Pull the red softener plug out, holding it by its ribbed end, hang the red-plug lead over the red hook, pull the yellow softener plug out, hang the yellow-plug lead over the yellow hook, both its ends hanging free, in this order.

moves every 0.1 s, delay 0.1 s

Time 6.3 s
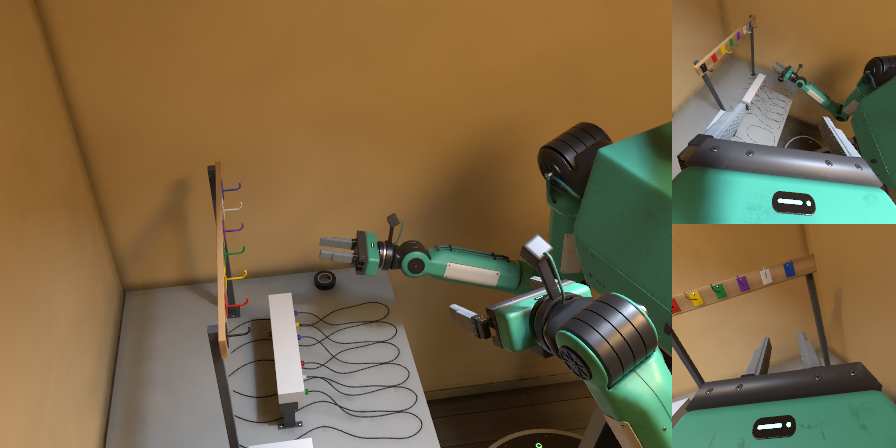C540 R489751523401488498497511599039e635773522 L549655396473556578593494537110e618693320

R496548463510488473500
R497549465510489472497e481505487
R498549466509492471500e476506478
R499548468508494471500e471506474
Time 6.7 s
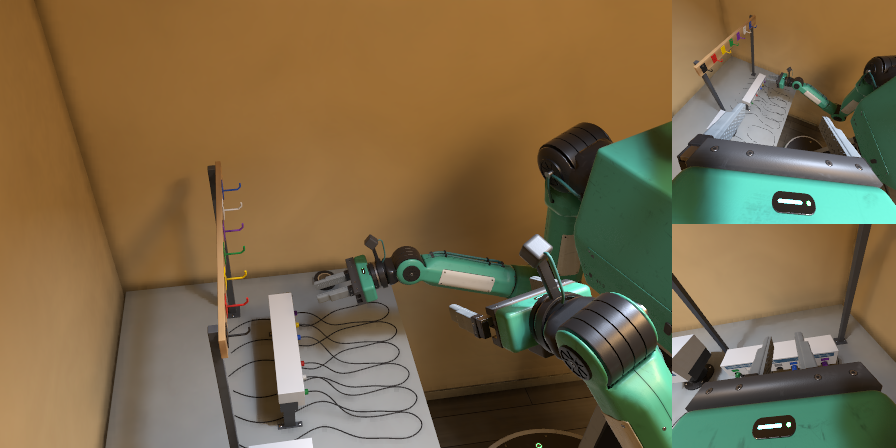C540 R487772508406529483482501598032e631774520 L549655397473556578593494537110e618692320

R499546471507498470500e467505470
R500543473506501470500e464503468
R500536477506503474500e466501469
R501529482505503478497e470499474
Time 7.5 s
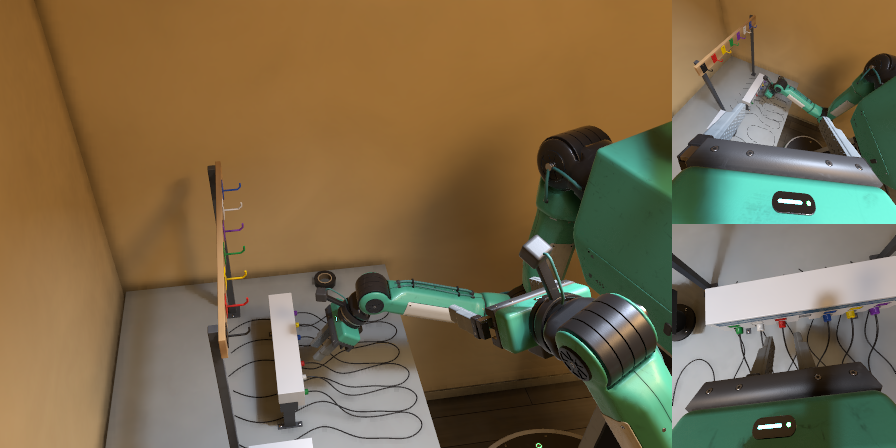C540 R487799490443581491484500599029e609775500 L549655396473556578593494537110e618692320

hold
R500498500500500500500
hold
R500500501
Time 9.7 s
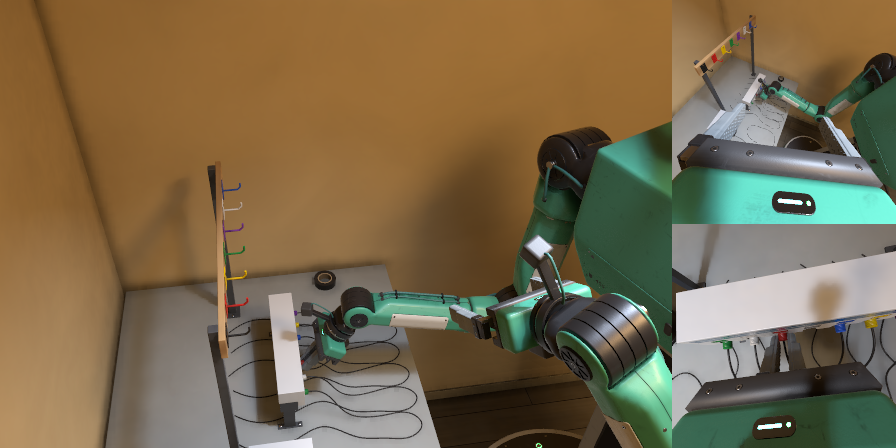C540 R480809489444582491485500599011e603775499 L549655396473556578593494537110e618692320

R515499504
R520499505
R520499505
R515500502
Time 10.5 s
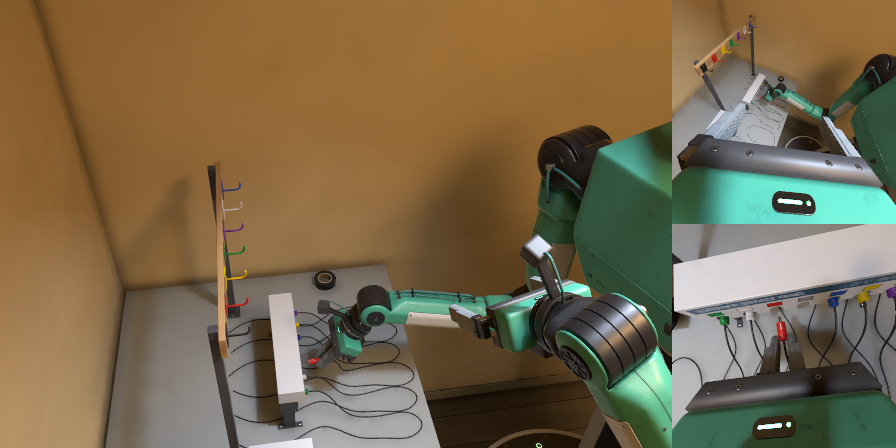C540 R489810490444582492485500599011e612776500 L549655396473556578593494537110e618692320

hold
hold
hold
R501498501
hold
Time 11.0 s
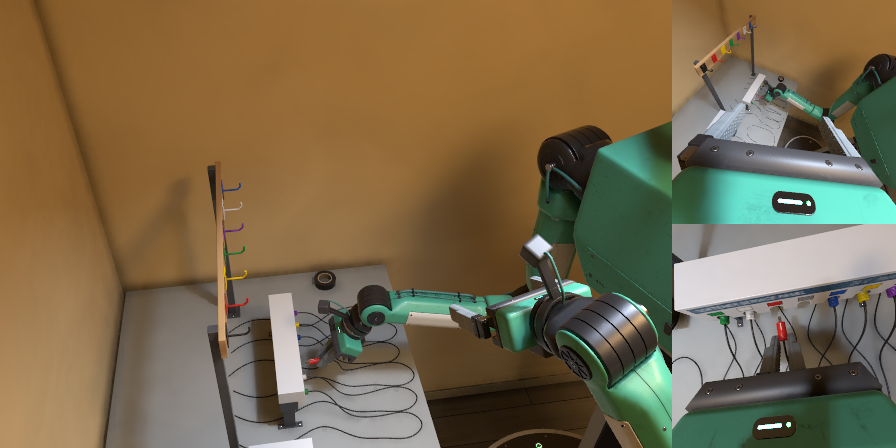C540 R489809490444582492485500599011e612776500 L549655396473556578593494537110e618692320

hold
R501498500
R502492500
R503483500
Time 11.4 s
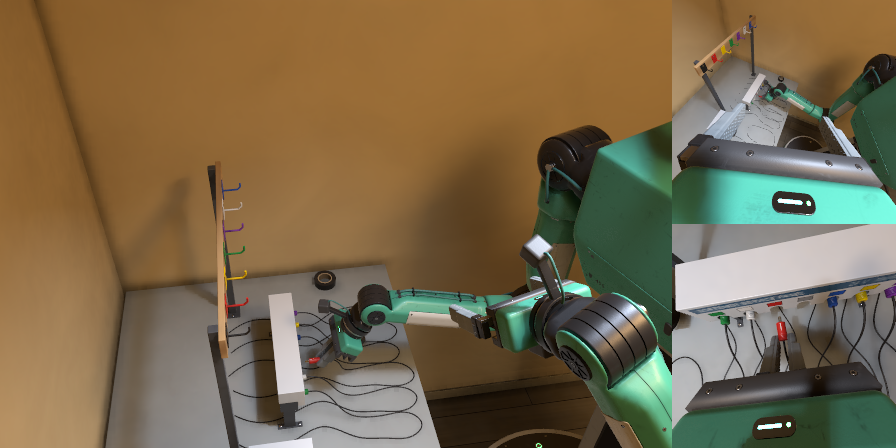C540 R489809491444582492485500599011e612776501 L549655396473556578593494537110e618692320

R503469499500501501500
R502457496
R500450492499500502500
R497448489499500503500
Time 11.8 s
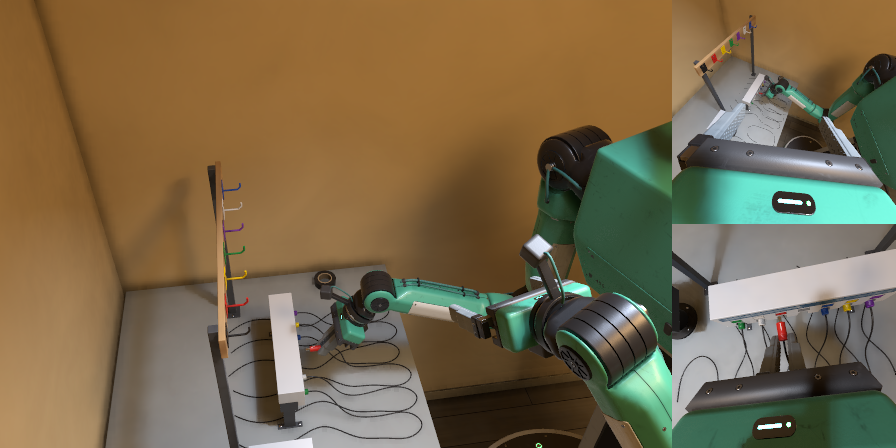C540 R490794489442581492486500599011e611775499 L549655396473556578593494537110e618692320

R495448487499500504500
R493448486499500504500e477496483
R493447486499500504500
R493447485500500504500
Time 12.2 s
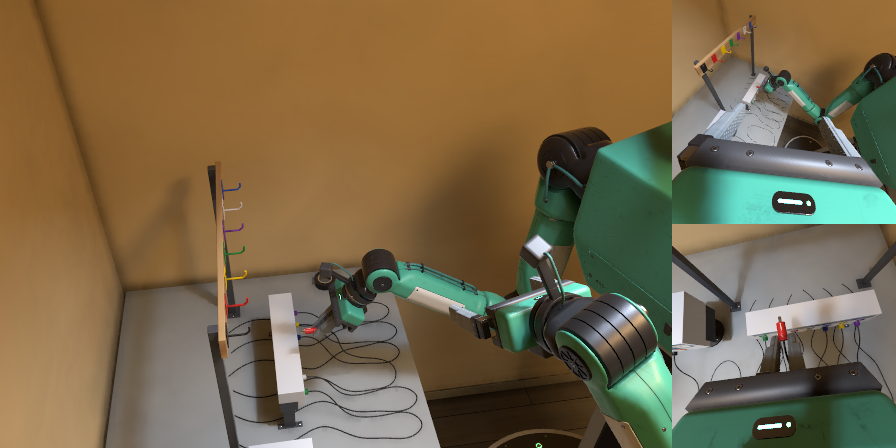C540 R487772484438578491485500599011e604774494 L549655396473556578593494537110e618692320

R493447486500500504500
R493448486499500504500
R494448486499500503500
R494447485499500504500
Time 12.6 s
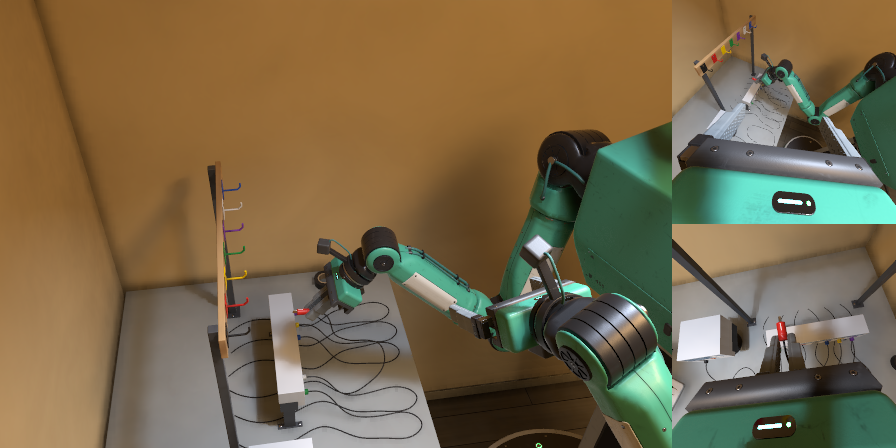C540 R484751477434574490485500599011e592771488 L549655396473556578593494537110e618692320

R493447485499500504500
R492447486500501504500
R490448486500501504500
R487450485499500504500
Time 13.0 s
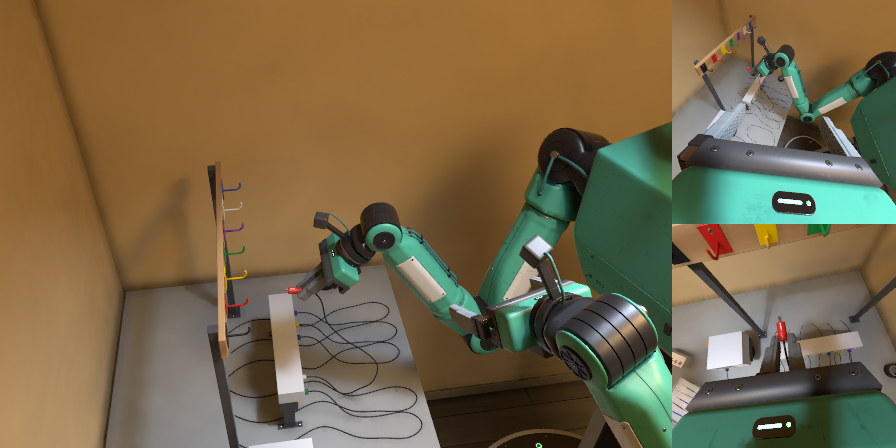C540 R481728471430571490486500599011e577764481 L549655396473556578593494537110e618692320

R480454485499500504500
R473458485499500503500
R466465486500500502500
R460472487
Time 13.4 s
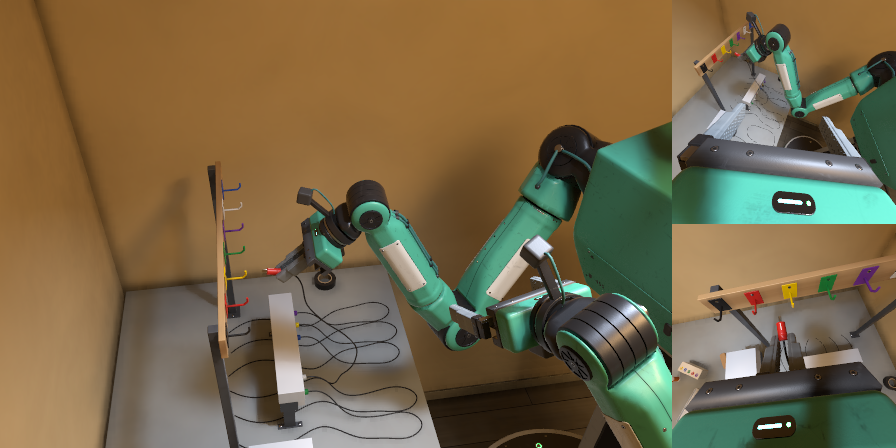C540 R471710464427567489486500599011e561753474 L549655396473556578593494537110e618692320

R455478488
R453483489
R453487490
R457489491
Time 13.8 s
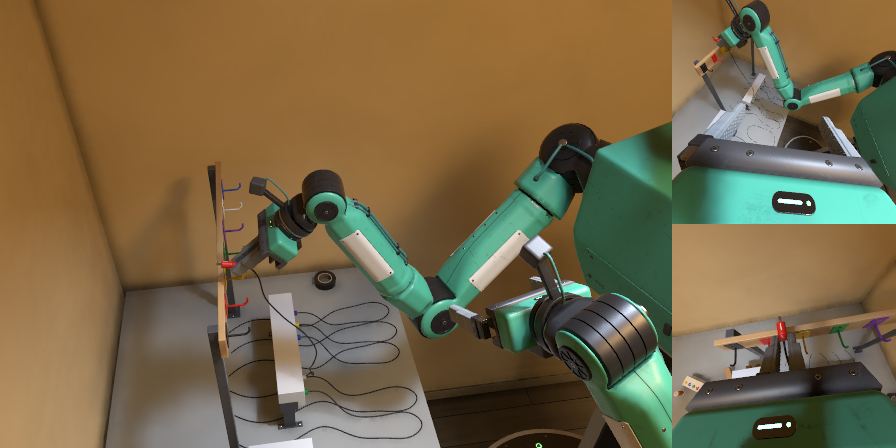C540 R451702458427567490486500599011e547740471 L549655396473556578593494537110e618692320

R468491493
R479494496
R491497499
R498498500
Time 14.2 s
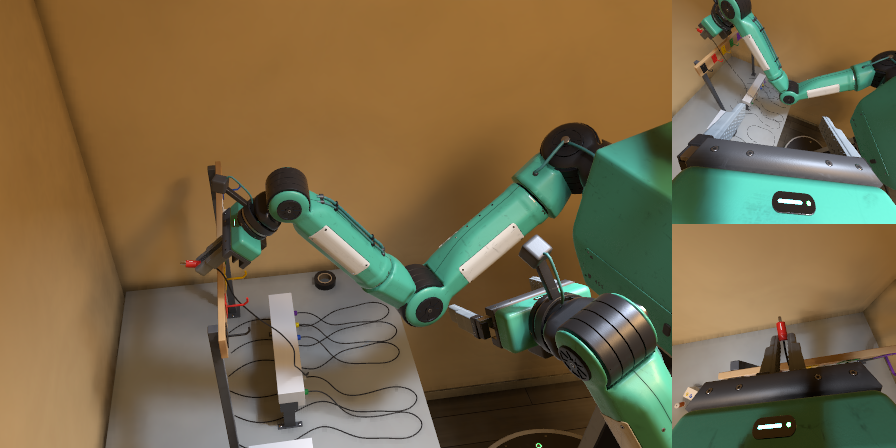C540 R438698455427567490486500599011e540731471 L549655396473556578593494537110e618692320

hold
hold
hold
hold
R499492499500500501500
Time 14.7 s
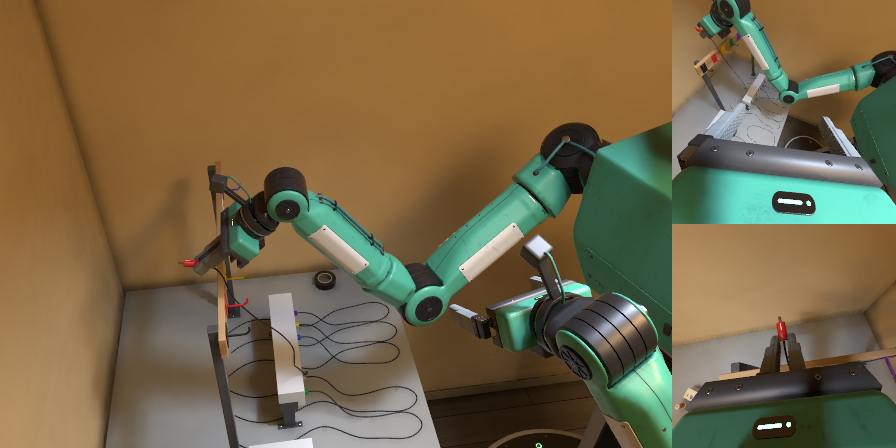C540 R438698455426567489486500599011e539730471 L549655396473556578593494537110e618692320

R497482498500500503500
R493467496499500505500
R490455493499500507500
R487447492499500508500
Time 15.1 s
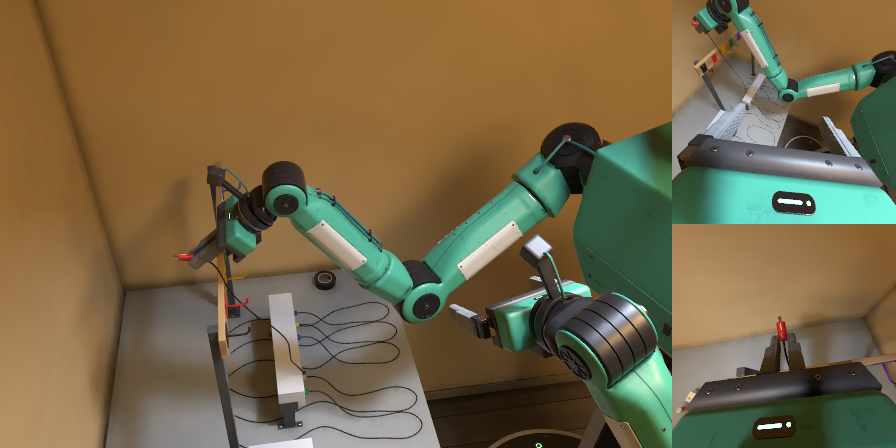C540 R436692454424564489486500599011e537727470 L549655396473556578593494537110e618692320

R487444492499500509500
R487444492498499509500
R487444491498499510500
R487444492499500509500
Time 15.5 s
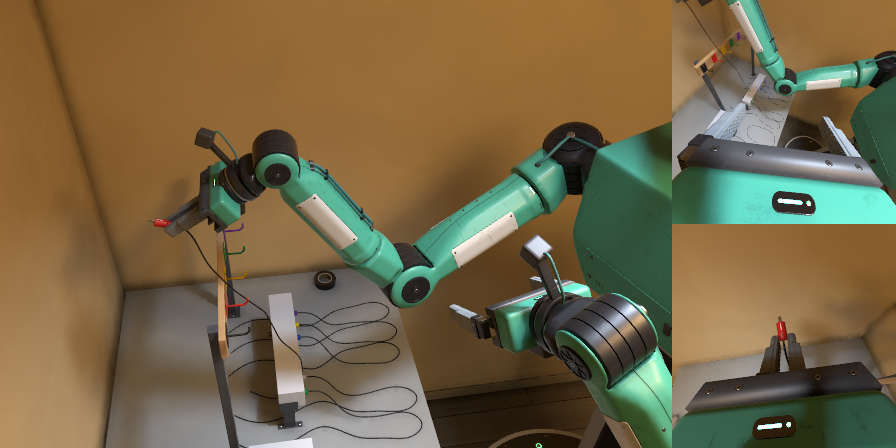C540 R430669450417554488485500599011e531712468 L549655396473556578593494537110e618692320

R487444492499500509500
R487444492498500509500
R487444491498500509500
R487444491499500509500
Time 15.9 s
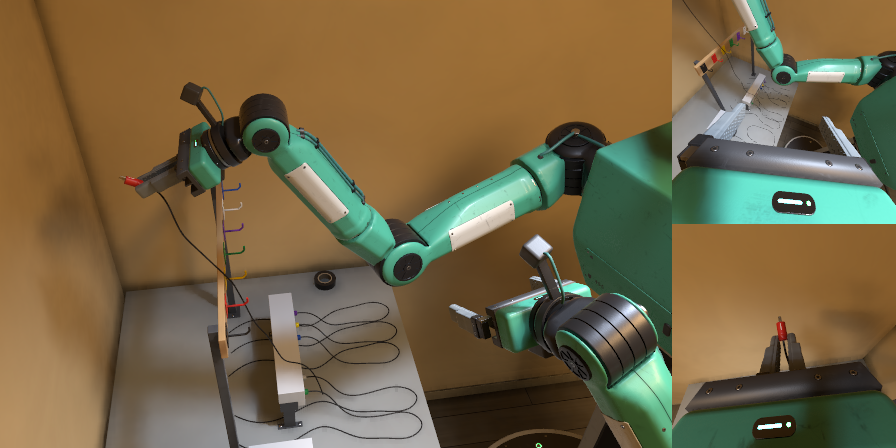C540 R423646446411543487486500599011e526696467 L549655396473556578593494537110e618692320

R488444492499499510500
R488444492499499510500
R488446492499500509500
R491455493499500507500
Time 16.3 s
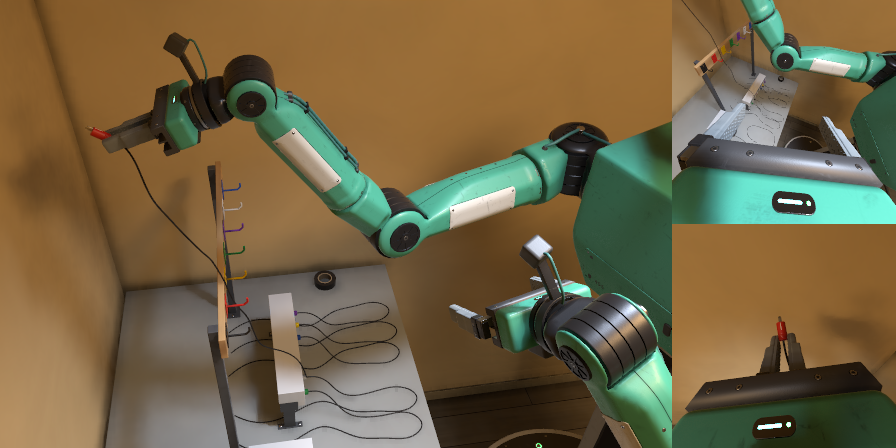C540 R417622442406531486485500599011e524678467 L549655396473556578593494537110e618692320

R495470495499500505500
R502499497499500501500
R508526498500500497500
R512544499501500494500
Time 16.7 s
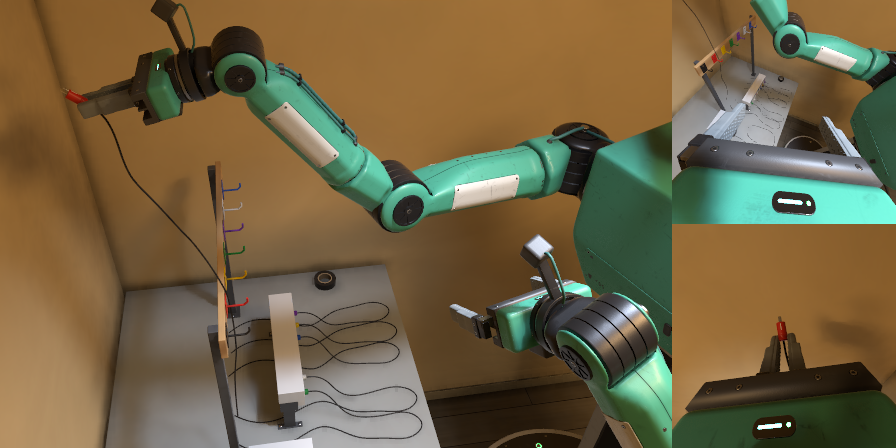C540 R414610440404525486486500599011e524668467 L550655396473556578593494537110e618692320

R514551501501500492500
R516555501501500491500
R517555501501500491500
R517555501502500492500
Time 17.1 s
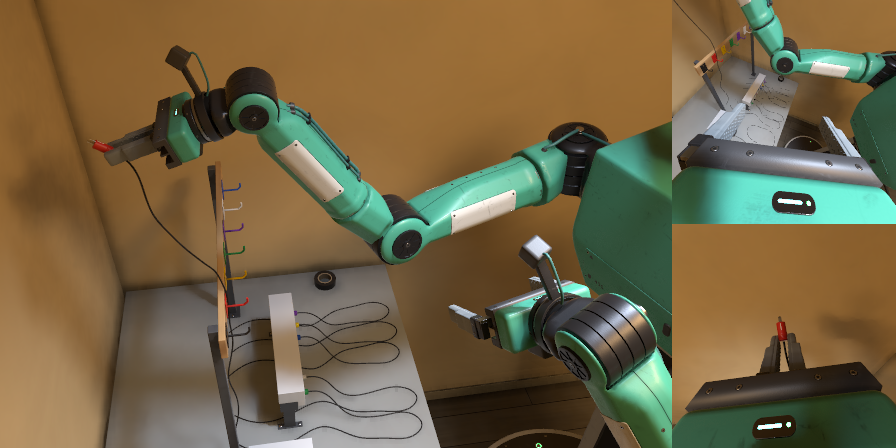C540 R420631439407534486485500599011e525685465 L549655396473556578593494537110e618692320

R517555502502500492500
R516556501501500491500
R516555501501500491500e514535496
R516555501501500491500
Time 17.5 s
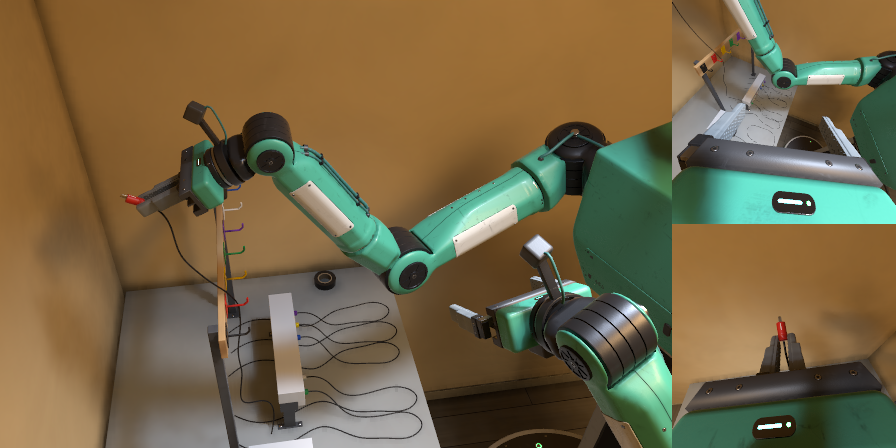C540 R426655440412545487485500599011e529703464 L549655396473556578593494537110e618692320

R517555500501500491500
R516554496501500492500
R516553492502500492500
R516550486501500494500
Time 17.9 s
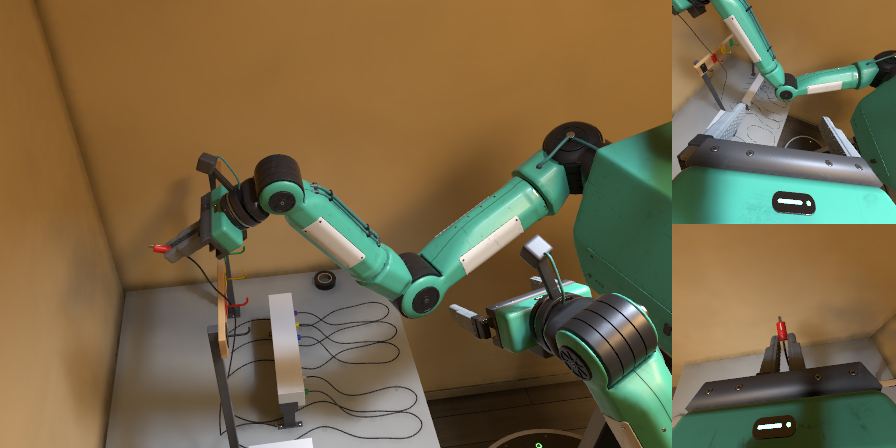C540 R433679439418556487485500599011e536718463 L549655396473556578593494537110e618692320

R517547480501500495500
R523541479501501496500
R531533483501500497500
R541523491500500498500
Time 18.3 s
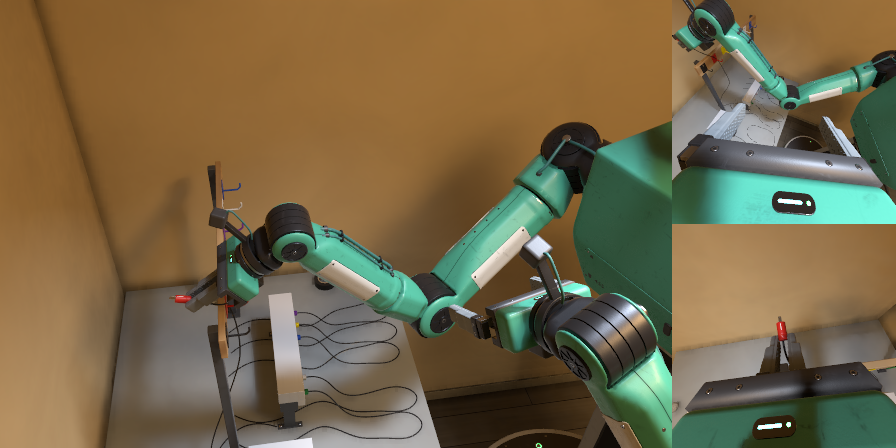C540 R440699432423563489485500599011e545729461 L549655396473556578593494537110e618692320

R549514499
R553509505
R552510508500500499500
R543519510500500498500
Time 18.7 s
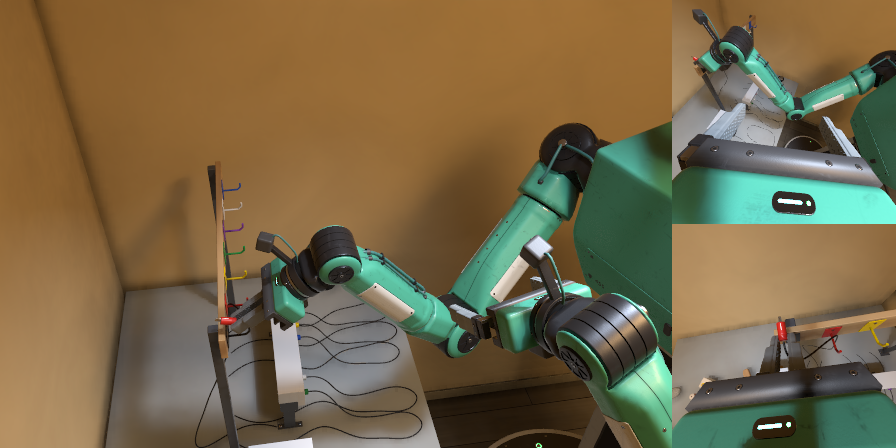C540 R459707430424564489485500599011e558742459 L549655396473556578593494537110e618692320

R532531510501500496500
R518543510501500495500
R507551509501500494500
R500555508501500493500
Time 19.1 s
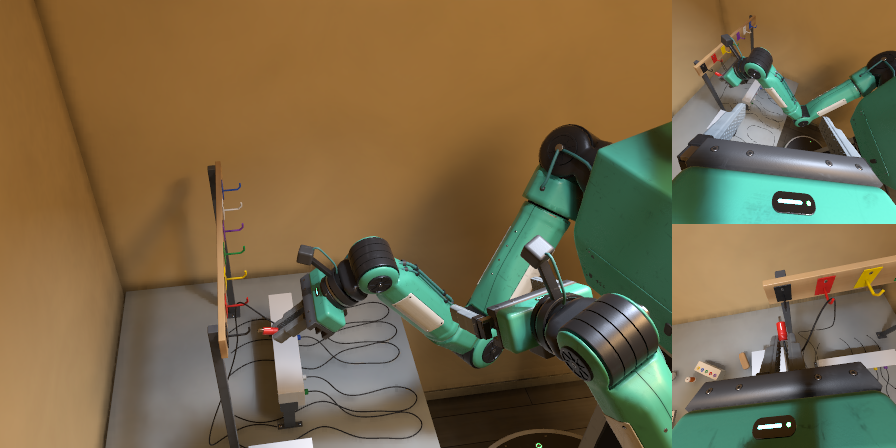C540 R474719433427567489485500599011e570752462 L550655396473556578593494537110e618692320

R497555508501500493500
R497555508501500494500
R498555509501500494500
R497555509501500494500
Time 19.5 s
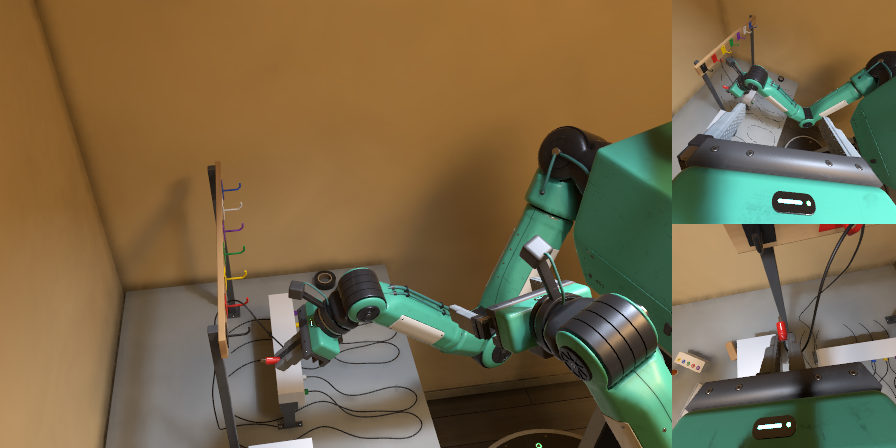C540 R473743436434574490485500599011e577759468 L549655396473556578593494537110e618692320

R496554508501500494500
R492554507501500494500
R487551505500500495500
R481548504
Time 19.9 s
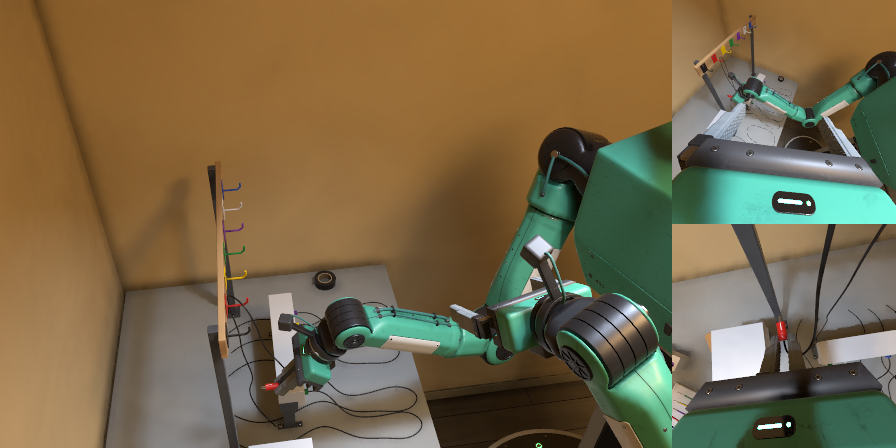C540 R470767439441580492485499599011e581763473 L549655396473556578593494537110e618692320

R476545503500499499500
R478541501
R482537500
R489533500
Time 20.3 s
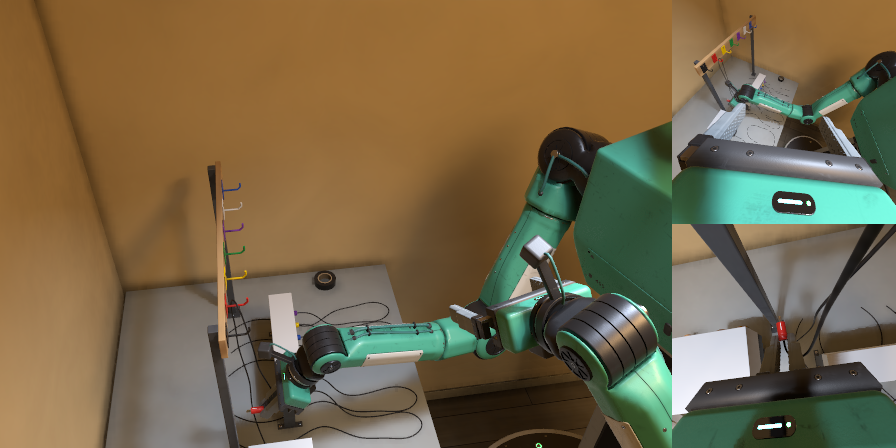C540 R461787440443582492485500599011e577763477 L549655396473556578593494537110e618692320

R495529500
R499521500
R500513501
hold
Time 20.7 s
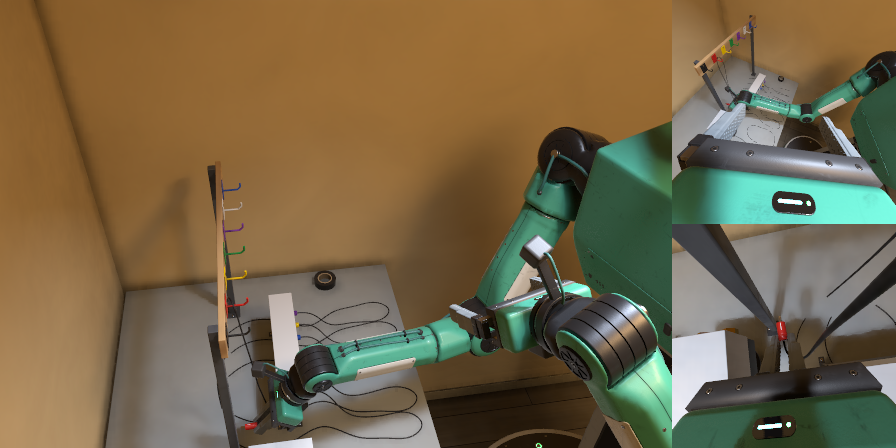C540 R458800440443582492485500599011e575763478 L549655396473556578593494537110e618692320

hold
R501499500
hold
hold
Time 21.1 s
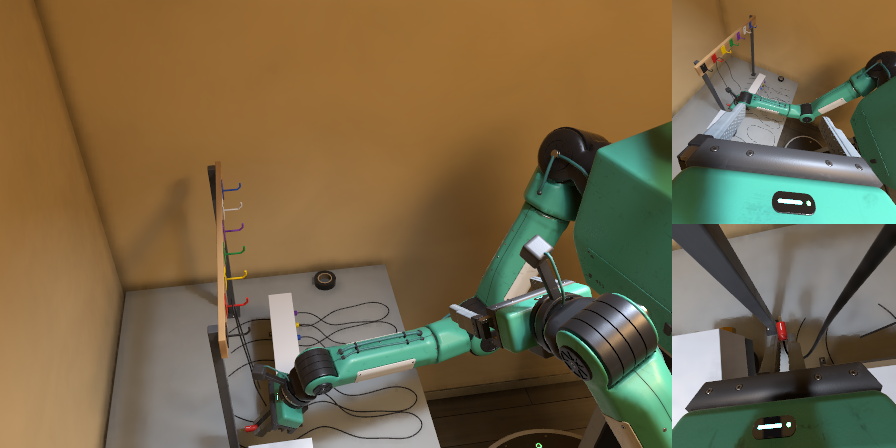C540 R458801440443582492485500599011e576763478 L549655396473556578593494537110e618692320

hold
hold
hold
hold
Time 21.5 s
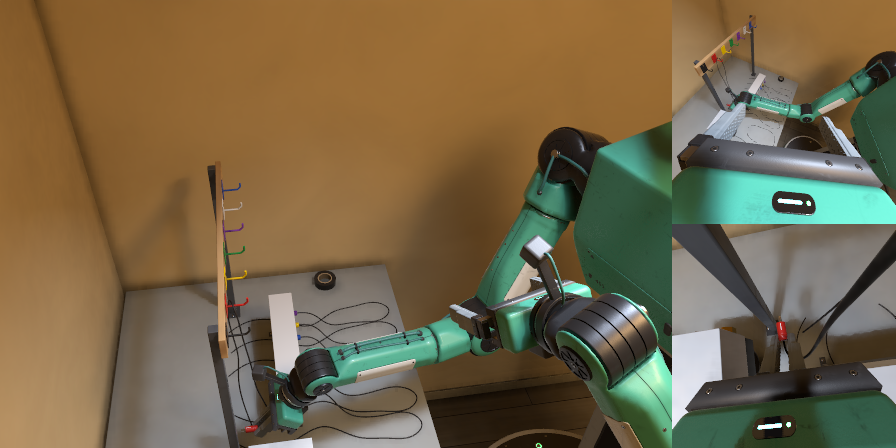C540 R458801440443582492485500599011e576763478 L549655396473556578593494537110e618692320

hold
hold
hold
R500499501500500500518
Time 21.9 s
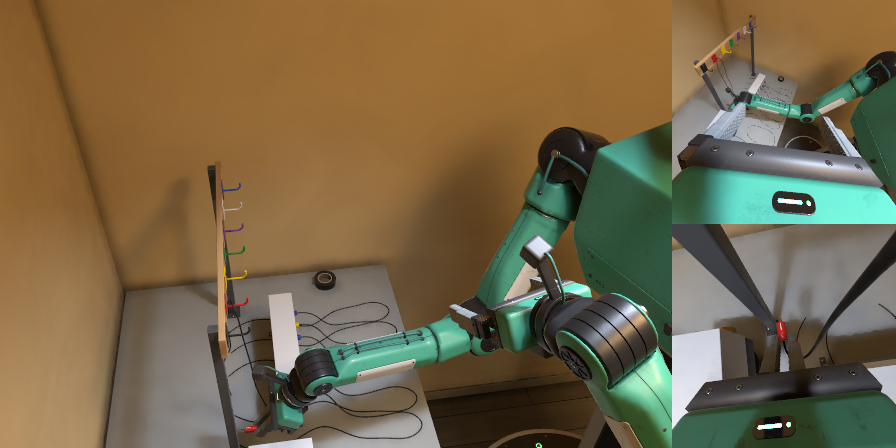C540 R458801440443582492485500599011e576763478 L549655396473556578593494537110e618692320

hold
hold
hold
hold
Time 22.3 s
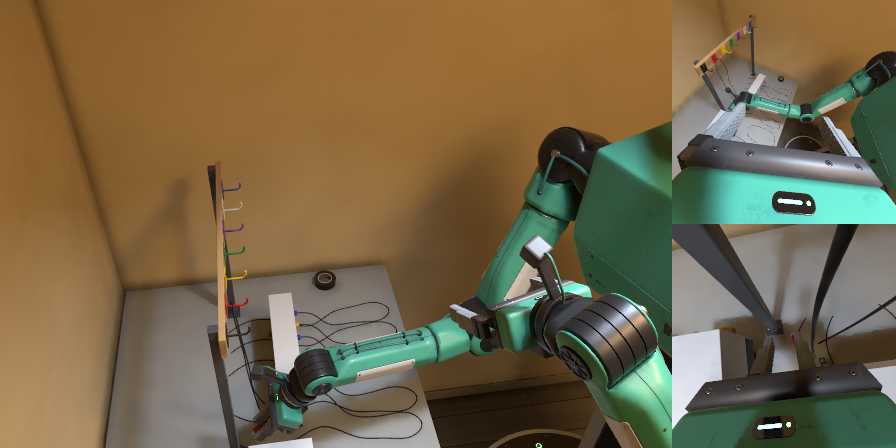C540 R457801440443582492485500599029e575763478 L549655396473556578593494537110e618692320

hold
hold
hold
hold
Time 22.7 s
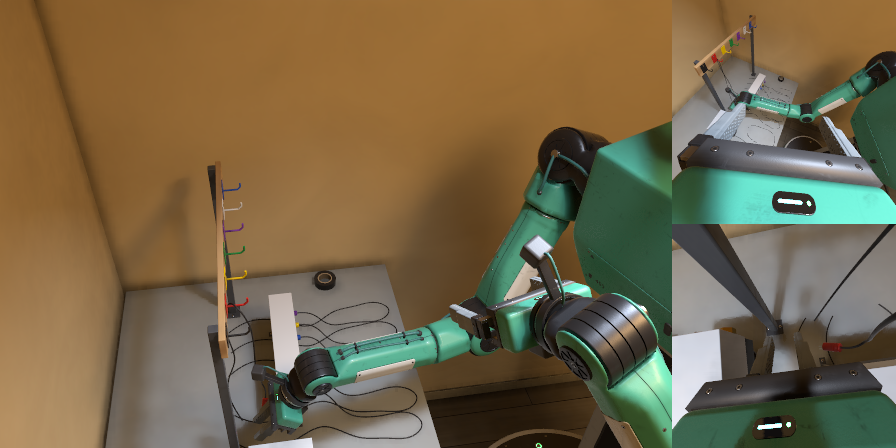C540 R457801440443582492485500599029e575763478 L549655396473556578593494537110e618692320

hold
hold
hold
hold
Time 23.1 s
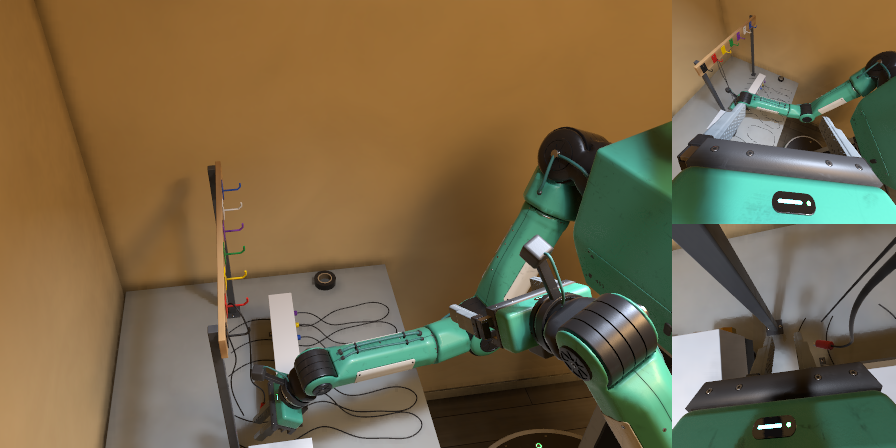C540 R457801440443582492485500599029e575763478 L549655396473556578593494537110e618692320

R502491501
R504483501
R508471504
R512464510
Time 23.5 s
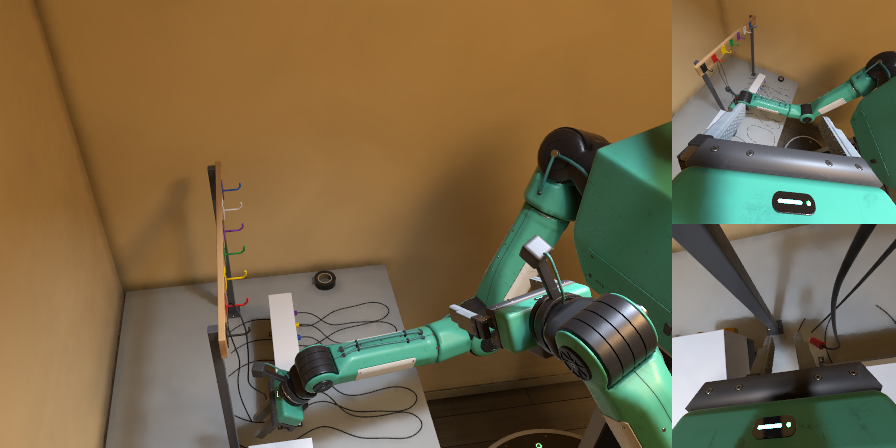C540 R458798440443582492485500599029e576763478 L549655396473556578593494537110e618692320

R515467520499501500500
R518477530
R521488540
R522495546
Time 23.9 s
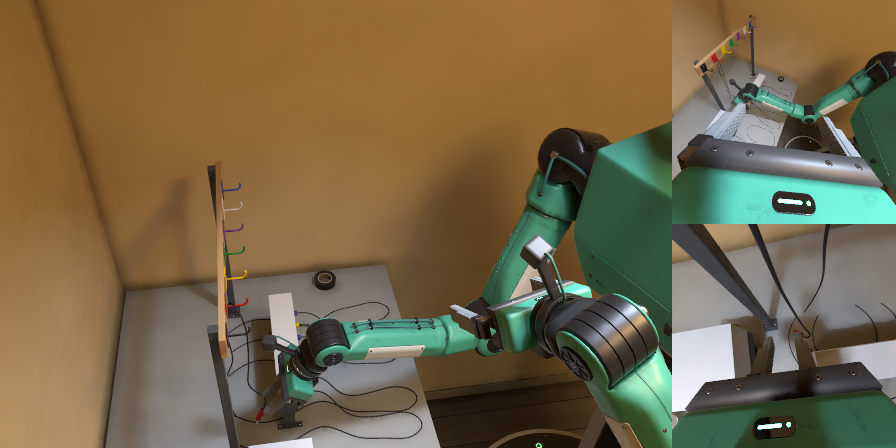C540 R464785447443582491486501599029e581766481 L549655396473556578593494537110e618692320

R522499548
R521500547
R522501547500500499500
R522500547
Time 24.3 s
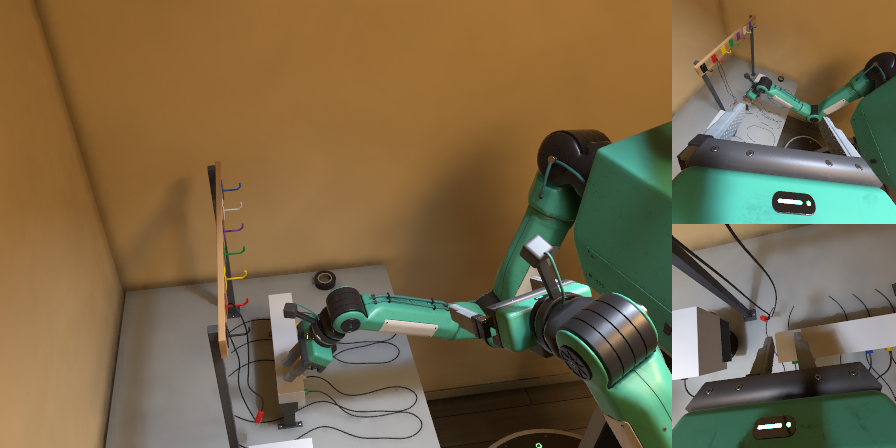C540 R473784467443581491485501599029e590771492 L549655396473556578593494537110e618692320

R521500547
R520502548
R517505548
R514509548
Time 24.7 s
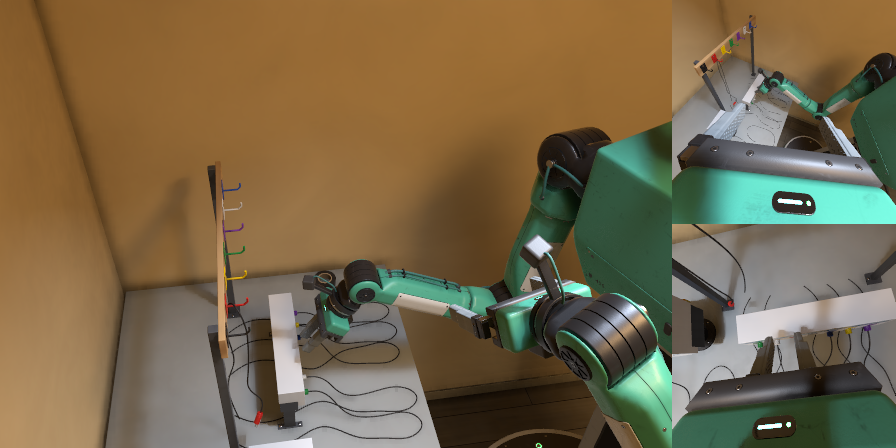C540 R482785487443582491485501599029e599774504 L549655396473556578593494537110e618692320

R508515547
R503519546
R499522544e504500521
R497523539
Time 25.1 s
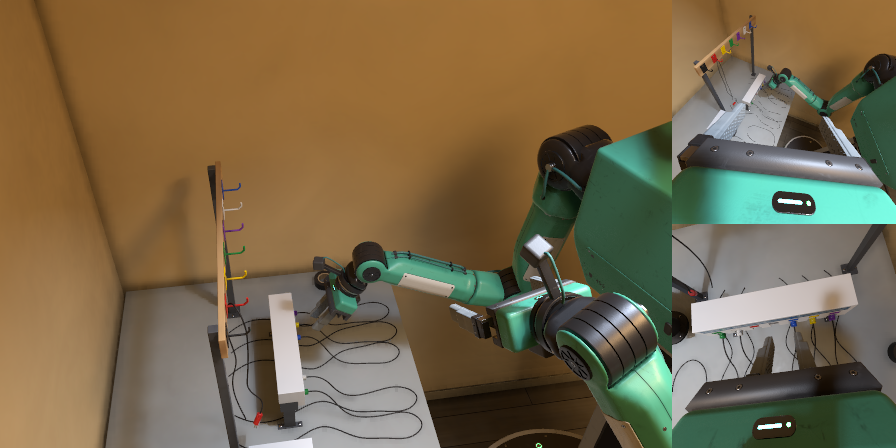C540 R486791506443582491485500599029e605775516 L549655396473556578593494537110e618692320

R497518529
R498511519
R500504509
R501500503
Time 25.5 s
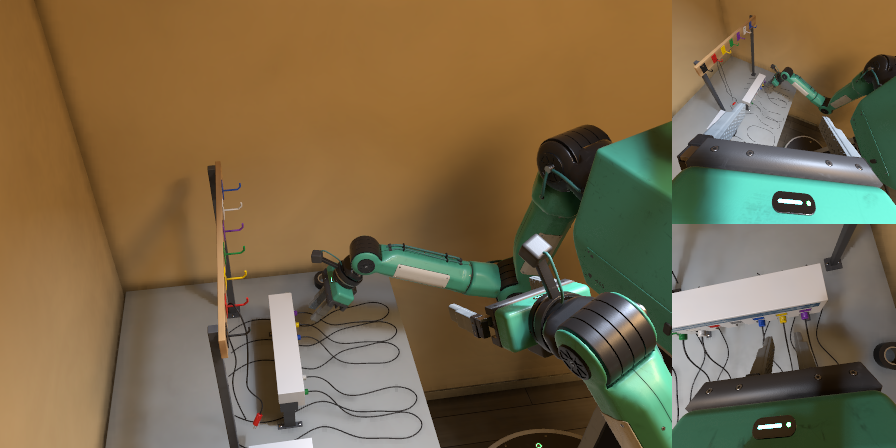C540 R484799520443582491485500599029e606775523 L549655397473556578593494537110e618692320

hold
hold
R498503499
R494508498
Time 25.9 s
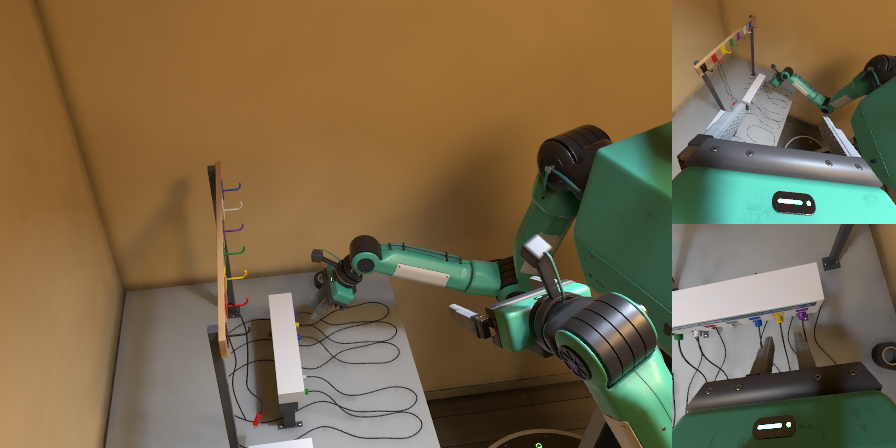C540 R484799520443582491485500599029e606775523 L549655396473556578593494537110e618692320

R488514498
R485517498500500499500
R486516498
R489513498
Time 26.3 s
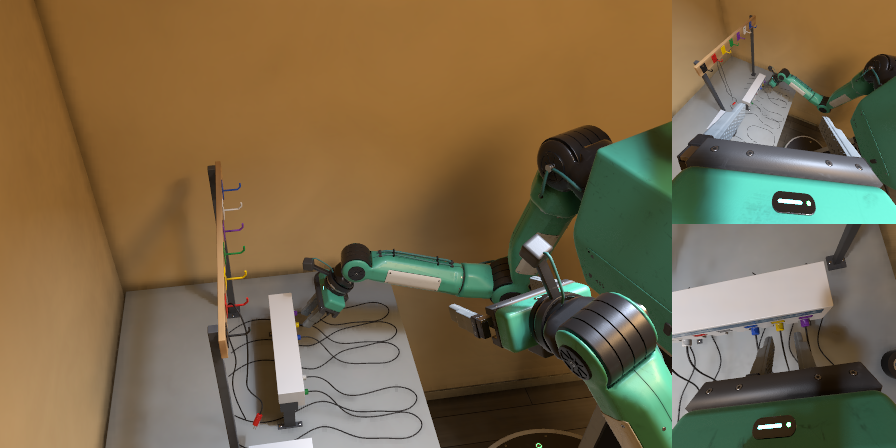C540 R479805519444582491485501599029e602774522 L549655396473556578593494537110e618692320

R493508499
R496504499
hold
hold
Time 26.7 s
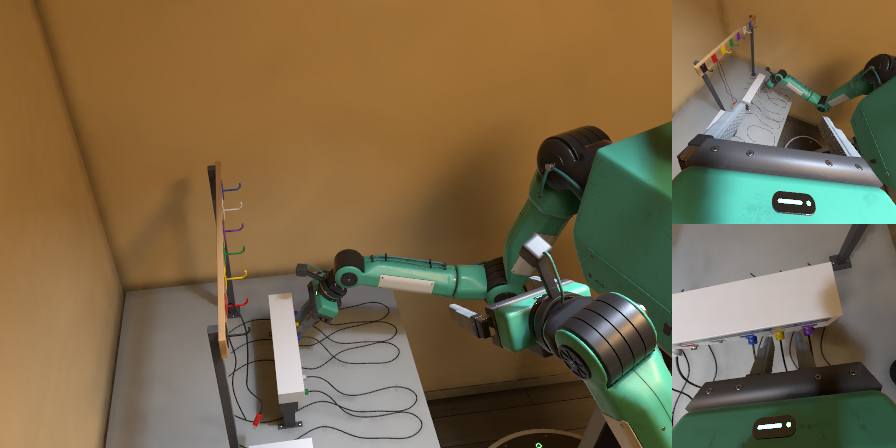C540 R476809519444582491485501599029e599774521 L549655397473556578593494537110e618692320

hold
R501499500500500500470
hold
hold
hold
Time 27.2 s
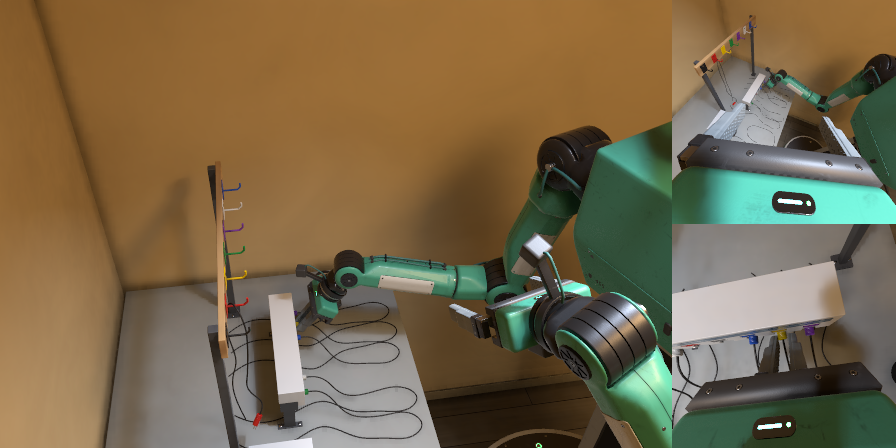C540 R476809518444582491485501599012e599774521 L549655396473556578593494537110e618692320

R501499503
R504499503
R508499504
R515499505
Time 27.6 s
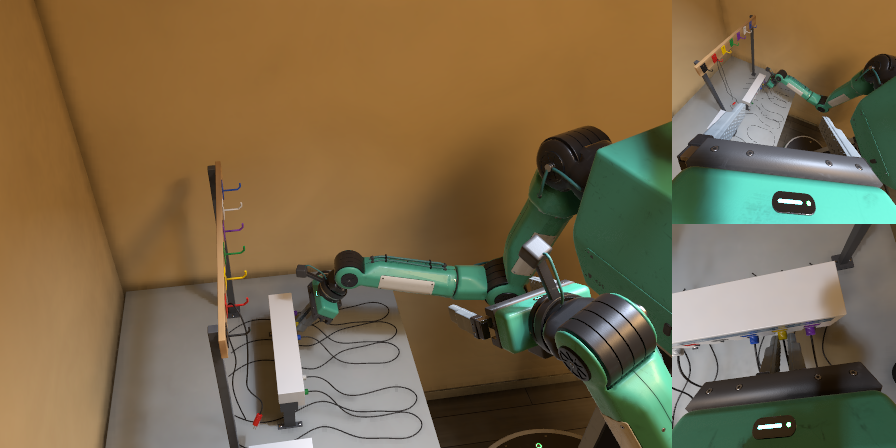C540 R476809518443582491485501599011e599774521 L549656396473556578593494537110e618692320

R521499506
R521499505
R515499502
R510500501
